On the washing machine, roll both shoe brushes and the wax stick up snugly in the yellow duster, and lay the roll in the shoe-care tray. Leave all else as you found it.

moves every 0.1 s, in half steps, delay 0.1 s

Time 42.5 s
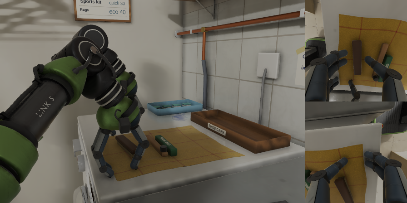C512 R481564364501600500407501464038t500472646i512527646m488527646e445540280 L478553401500600500593500537040t500529646i512472647m488472647e414553350

hold
hold
hold
hold
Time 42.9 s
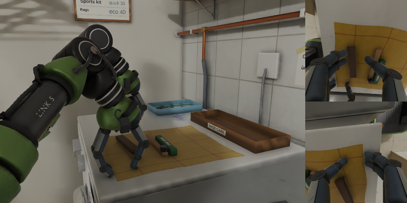C512 R481564364501600500407501464038t500472646i512527646m488527646e445540280 L479553404500600500593500537040t500529646i512472647m488472647e416552352

L490508493500490500500t500501500i500499500m500499500
L484518488500482500500
L482532487500480500500t500501500
L487540491500486500500
L492540494500492500500
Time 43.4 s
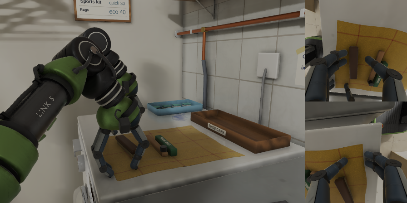C512 R481564364501600500407501464038t500472646i512527646m488527646e445540280 L477556403500600500590500544041t500530646i512471647m488471647e412554348

Rt500499500 L497534496
L499522497
hold
Rt500499501
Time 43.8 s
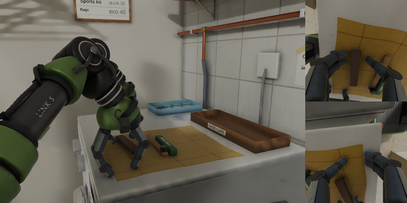C512 R481564364501600500407501464038t500472645i512527646m488527646e445540280 L477561403500600500589500546041t500530646i512471647m488471647e410555346

hold
hold
Lt500495500i500505500m500505500
hold
Lt500495500i500505500m500505500
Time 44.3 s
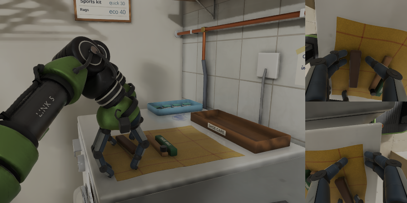C512 R481564364501600500407501464038t500472646i512527646m488527646e445540280 L477562403500600500589500546037t500527646i512473647m488473647e410555346

Lt500495500i500505500m500505500
Lt500495500i500505500m500505500
Lt500495500i500505500m500505500
Lt500495500i500505500m500505500
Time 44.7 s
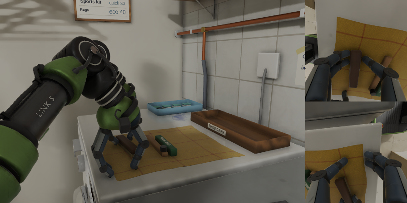C512 R481564364501600500407501464038t500472646i512527646m488527646e445540280 L477562403500600500589500546025t500521646i512479647m488479647e410555346

Lt500499500i500501500m500501500
Lt500494497i500505498m500505498
Lt500488495i500509496m500510496
Rt500498500 Lt500484493i500513495m500513495
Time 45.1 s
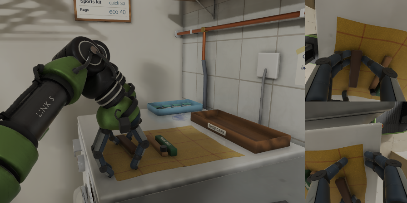C512 R481564364501600500407501464038t500472646i512527646m488527646e445540280 L477562403500600500589500546021t500519645i512481646m488481647e410555346

hold
L501486498
L503464499
L517452506500504500500t500486495
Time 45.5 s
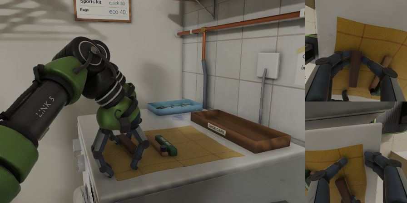C512 R481564364501600500407501464038t500472645i512527646m488527646e445540280 L477560403500600500589500546020t500519644i512481646m488481646e411555346

L540454518500510500500
L565468527500516500500
L582482533500520500500
L576496531500518500500
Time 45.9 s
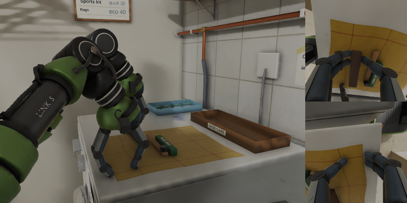C512 R481564364501600500407501464038t500472645i512527646m488527646e445540280 L485555407500600500592500540020t500519644i512481646m488481646e419551353

Rt500499501 L559512525500514500500
L539522515
L522524509
L512518503
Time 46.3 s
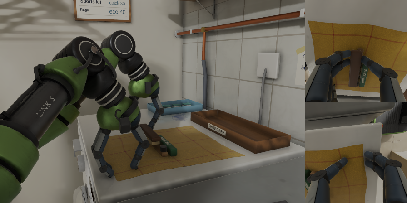C512 R481564364501600500407501464038t500472646i512527646m488527646e445540280 L494557410500600499594501534020t500519644i512481646m488481646e423549356

hold
L501502498501500498500
hold
L499498497
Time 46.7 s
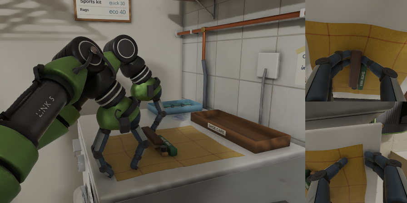C512 R481564364501600500407501464038t500472646i512527646m488527646e445540280 L494559410500600500594500534020t500519644i512481646m488481646e423549356

hold
Lt500489496i500509497m500510497
L501500498t500496499i500503499m500503499
Lt500501500i500499500m500499500
L503500499t500502500i500498500m500498500
Lt500503500i500497500m500497500
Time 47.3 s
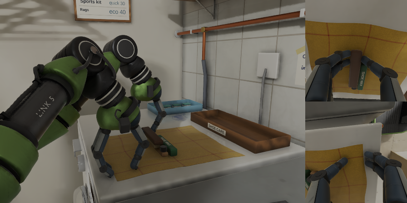C512 R481564364501600500407501464038t500472646i512527646m488527646e445540280 L495559410500600500594500534024t500520645i512480646m488479647e423549356

L501498498t500504500i500496500m500496500
L499492497t500506500i500495500m500495500
L499472497i500496500
Rt500498500 L492452498502498501500
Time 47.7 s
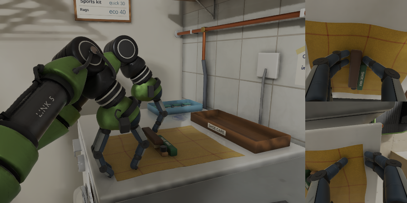C512 R481564364501600500407501464038t500472646i512527646m488527646e445540280 L495558411500600500594500534033t500526645i512475646m488475647e423549356

L463450498t500502501
L428462498500498500500i500499500
L394482499
L377496500
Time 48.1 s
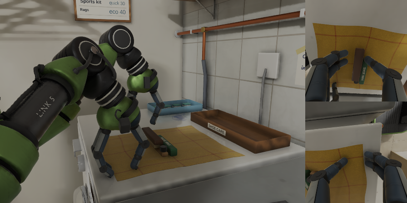C512 R481564364500600500407500464038t500472645i512527646m488527646e445540280 L488552411500600500594500535038t500528646i512473646m488473647e421549357

L374510498
L383522498
Rt500499501 L414542498
L448560497
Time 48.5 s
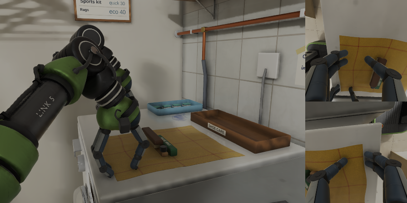C512 R481564364500600500407500464038t500471645i512527646m488527646e445540280 L469554411501600500594499535038t500528646i512473647m488473647e410554352

L478562496
L492552498
L496532498
hold
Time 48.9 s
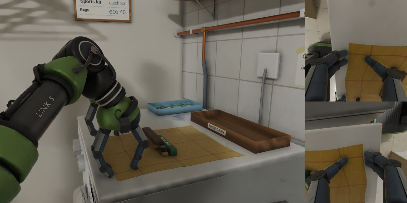C512 R481564364501600500407501464038t500472646i512527646m488527646e445540280 L465563411500600500594500535038t500528646i512473647m488473647e405556347

L499504497
hold
Lm500499500
hold
Rt500505500i500495500m500496500 Lt500495500i500505500m500505500
hold
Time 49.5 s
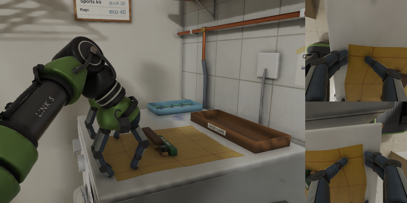C512 R481564364501600500407501464038t500472646i512527646m488527646e445540280 L465564411501600500594499535038t500528646i512473646m488473647e405556346

Rt500505500i500495500m500496500 Lt500495500i500505500m500505500
Rt500505500i500495500m500496500 Lt500495500i500505500m500505500
Rt500505500i500495500m500496500 Lt500495500i500505500m500505500
Rt500505500i500495500m500496500 Lt500495500i500505500m500505500
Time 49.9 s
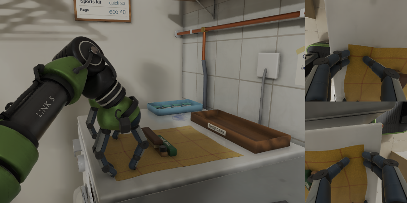C512 R481564364501600500407501464027t500477645i512520646m488522646e445540280 L465564411501600500594499535026t500522645i512479647m488479647e405556346

Rt500505500i500495500m500496500 Lt500495500i500505500m500505500
Rt500505500i500495500m500496500 Lt500495500i500505500m500505500
Rt500504500i500495500m500496500 Lt500495500i500505500m500505500
Rt500504500i500495500m500496500 Lt500496500i500505500m500505500
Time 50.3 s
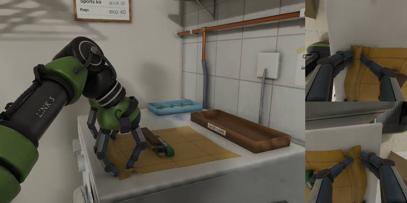C512 R481564364501600500407501464016t500483645i512514647m488518646e445540280 L465564411501600500594499535014t500516645i512485647m488485647e405556346

Rt500504500i500495500m500496500 Lt500496500i500505500m500505500
Rt500504500i500495500m500496500 Lt500496500i500505500m500505500
Rt500504500i500495500m500496500 Lt500496500i500505500m500505500
Rt500504500i500495500m500496500 Lt500496500i500505500m500505500
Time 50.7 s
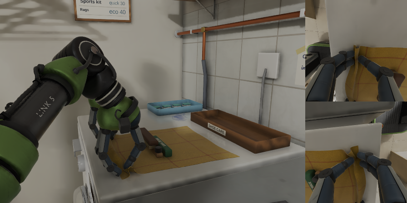C512 R481564364500600500407500464006t500488645i512509647m488513646e445540280 L464564411501600500594499535004t500511645i512490647m488490647e405556346

Ri500495500m500496500 Lt500496500i500505500m500505500
Rt500504501i500495500m500495500 Lt500496501i500505500m500505500
Ri500495500m500495500 Lt500496501i500505500m500506500
Rt500504500i500495500m500495500 Lt500499499i500502499m500502499
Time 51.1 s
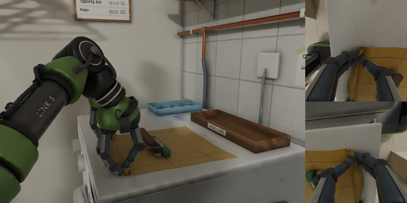C512 R481563364500600500407500464000t500492646i512505647m488509647e445540280 L464563411501600500594499535000t500508646i512494648m488494648e405556347

Rt500499500m500495500 Lt500487494i500512495m500512495
Rm500494500 Lt500477487i500520490m500520490
Rt500500499m500494499 Lt500470481i500525486m500526486
Rt500513495i500490495m500492496 Lm500524486
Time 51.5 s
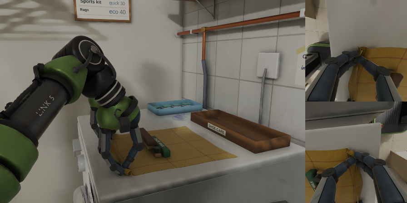C512 R481563364500600500407500464000t500490646i512503648m488504647e445540280 L464563410501600500594499535000t500508646i512495647m488496647e405556347

Rt500524488i500482490m500485491
R500506496500502500500t500531481i500476485m500479487
Rm500480488
R500504496
hold
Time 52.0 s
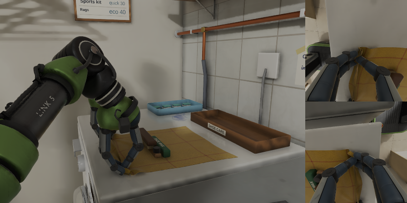C512 R481564364500600500406500465000t500493645i512502647m488502646e445540280 L465564410501600500594500535000t500507645i512495647m488497647e405556347

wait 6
R487496491 L483496494
R472490484 L468490489
R457486479 L452486483
R450484475i500477486 L445484480
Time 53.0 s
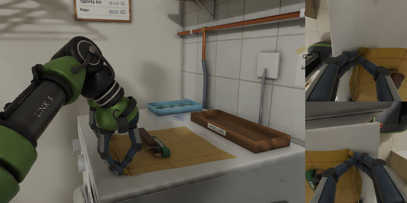C512 R479563363500600500406500465000t500493645i512502647m488502646e444541279 L462563410500600500594500535000t500507645i512495647m488497647e404556345

R450486475 L445484480
R455490478 L450486480
R468494484 L464490487
R483496489
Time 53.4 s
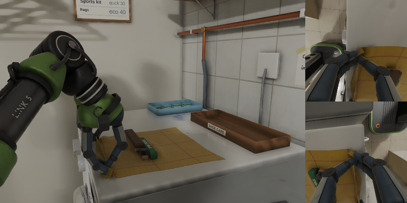C512 R471561360500600501406501465000t500493645i512502647m488502646e441543277 L454561406501600500594499535000t500507645i512495647m488497647e400557342

hold
R498498495
hold
hold
hold
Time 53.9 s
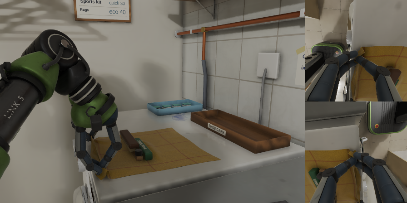C512 R470561360500600500406500465000t500493645i512502647m488502646e440543277 L452561406500600500594500535000t500507645i512495647m488497647e400557341

hold
hold
hold
hold
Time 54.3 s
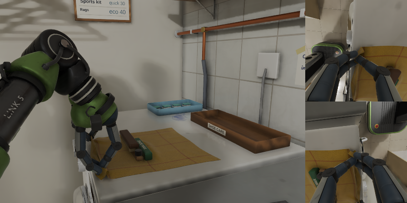C512 R470561360500600500406500465000t500493645i512502647m488502646e440543277 L452561406500600500594500535000t500507645i512496647m488497647e400557341

hold
hold
hold
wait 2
R515478501 L513476504
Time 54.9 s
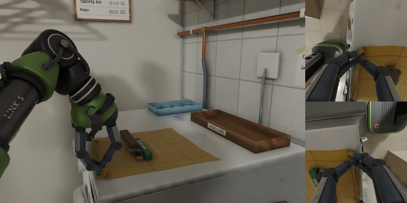C512 R470561360500600500406500465000t500493645i512502647m488502646e440543277 L452561406500600500594500535000t500507645i512496647m488497647e400557341

R532456507 L530456511
R550438516 L548438519
R562436519 L562436524
R574444523 L574442527
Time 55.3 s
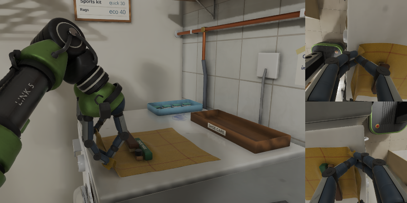C512 R476553362500600500406500465000t500493645i512502647m488502646e444539282 L459554408500600500594500535000t500507645i512496647m488497647e406555349

R582456524 L582454529
R587478527 L585474531
R587498527 L585496531
R577518525 L575518528
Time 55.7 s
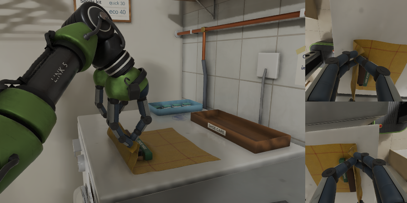C512 R489549367500600500406500465000t500493645i512502647m488502646e450533288 L472549413500600499594500535000t500507645i512496647m488497647e415551358

R563530517 L561530521
R540526509 L538526514
R521516502 L519514507
hold
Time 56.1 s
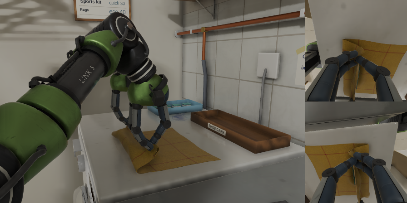C512 R497553370500600500406500465000t500493645i512502647m488502646e454531289 L480553416500600499594500535000t500507645i512496647m488497647e418550359

hold
hold
hold
hold
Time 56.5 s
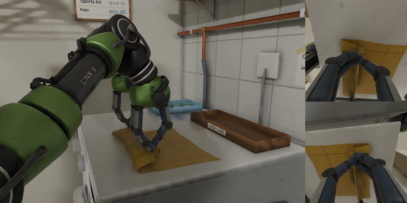C512 R497554370500600500406500465000t500493645i512502647m488502646e454531289 L480553416500600500594500535000t500507645i512496647m488497647e418550358

hold
hold
hold
hold
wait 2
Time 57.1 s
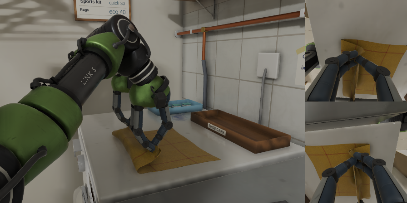C512 R497553370500600500406500465000t500493645i512502647m488502646e454531288 L480553416500600500594500535000t500507645i512496647m488497647e418550358

hold
hold
hold
hold
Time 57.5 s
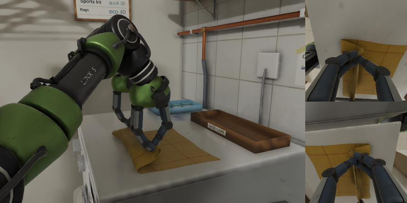C512 R497554370500600500406500465000t500493645i512502647m488502646e454531288 L480553416500600500594500535000t500507645i512496647m488497647e418550358

hold
hold
hold
hold
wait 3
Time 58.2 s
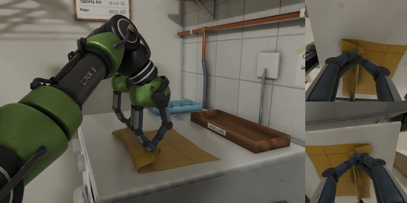C512 R497554370500600500406500465000t500493645i512502647m488502646e454531288 L480553416500600500594500535000t500507645i512496647m488497647e418550358

hold
hold
hold
hold
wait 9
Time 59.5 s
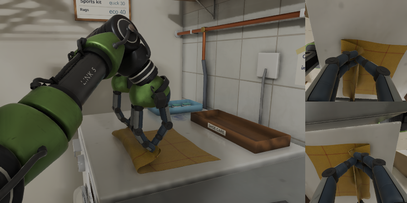C512 R497554370500600500406500465000t500493645i512502647m488502646e454531288 L480553416500600500594500535000t500507645i512496647m488497647e418550358

hold
hold
hold
hold
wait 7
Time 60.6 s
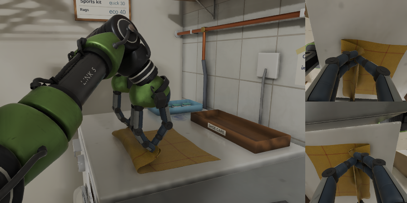C512 R497554370500600500406500465000t500493645i512502647m488502646e454531288 L480553416500600500594500535000t500507645i512496647m488497646e418550358

hold
hold
hold
hold
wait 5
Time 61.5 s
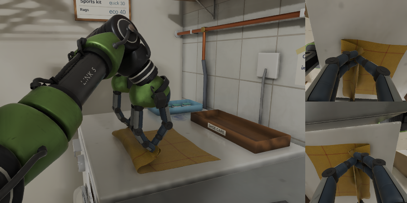C512 R497554370500600500406500465000t500493645i512502647m488502646e454531288 L480553416500600500594500535000t500507645i512496647m488497646e418550358

hold
Rt500528483
Rt500521487i500484490m500487492 Lt500478486i500517490m500516490
R500496496t500501496i500504497m500506498 Lt500498496i500498497m500496498
Rt500481501i500518500m500523501 Lt500519500i500479500m500478500
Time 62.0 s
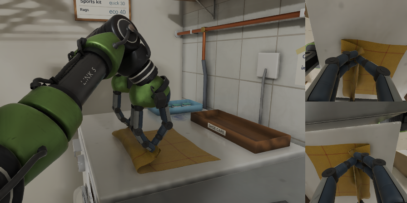C512 R497554370500600500406500465000t500493644i512504646m488504645e454531288 L480553416500600500594500535000t500507644i512495646m488496646e418550358

Rt500478502i500524501 Lt500522501i500477500
Rt500477502i500524501m500523502 Lt500523502i500477501m500476501
Rt500489500i500514500m500512500 L499496497t500511500i500488500m500487500
Rm500506500 Lt500504500i500495500m500494500
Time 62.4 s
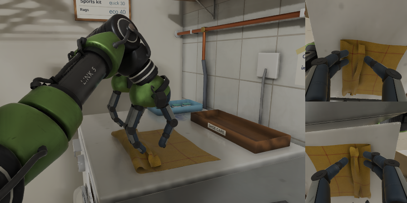C512 R498553370500600500406500465042t500469645i512528646m488529647e454531289 L480553417500600500594500535042t500531645i512471646m488471646e418550359

Rm500501500
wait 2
L499496497
R501496498 L501496498
R516494503 L516494503
R540490513 L539492512
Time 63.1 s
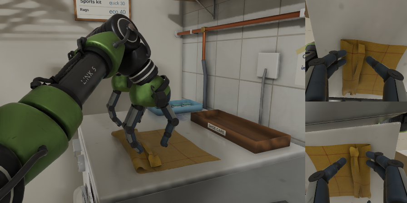C512 R498553370500600500406500465044t500469645i512530646m488530647e454530289 L481553417500600500594500535044t500531645i512470646m488470646e419549359

R569492523 L569490523
R593494532499500502500 L593494532501500503500
R612502539498500504500 L612500539
R625508546500500504500 L624508543500500504500
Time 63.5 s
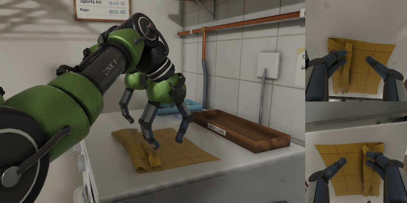C512 R511552375499600499406499465044t500469645i512530646m488530647e462522294 L494552422499600499594501535044t500531645i512470646m488470646e427544364

R614526540500500504500 L612526539
R588546530 L588546530499500502500
R555558516 L554558518
R526556506 L525556508
